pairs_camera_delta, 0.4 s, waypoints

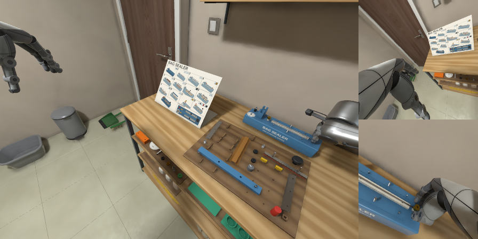R 630 85 648, 4 75 65, 80 -42 44, 25, tips 15 30 135, 26 72 135, 7 71 135, -11 45 66. L -373 -113 371, 0 76 64, -6 64 -76, 104, tips 9 10 133, 25 -112 135, 6 -113 135, -11 -113 131. Base. Camera 567, 0 -76 -65

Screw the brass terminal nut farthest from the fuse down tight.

R: position x=+1 y=+0 z=-1 rotation rx=+0.2 ry=-36.9 rz=-30.4 grip=-3 thumb thumb_x=+0 thumb_y=+2 thumb_z=+0 index index_x=+0 index_y=-2 index_z=+0 middle middle_x=+0 middle_y=-1 middle_z=+0 ring ring_x=+0 ring_y=-1 ring_z=+5 | L: position x=+0 y=+0 z=+1 | base forward=+0 left=+0 turn_left=+0.0
